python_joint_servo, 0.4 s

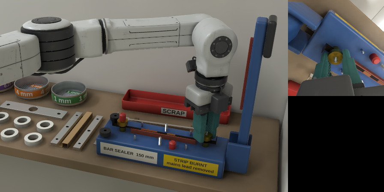R joints 20 85 85 52 -84 -91 71, 741 -484 79, 0 0 -100, -61 80 0, 24. Torso joints 293. Camera -92 -416 618, 88 8 -48, 10 -99 3
arm.servo_j([0.353, 1.485, 1.492, 0.900, -1.458, -1.581, 1.241])
arm.gripper.move(0.024)
torso.move(0.293)

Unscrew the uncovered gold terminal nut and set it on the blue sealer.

arm.servo_j([0.336, 1.482, 1.493, 0.945, -1.455, -1.580, 0.312])
arm.gripper.move(0.019)
torso.move(0.294)
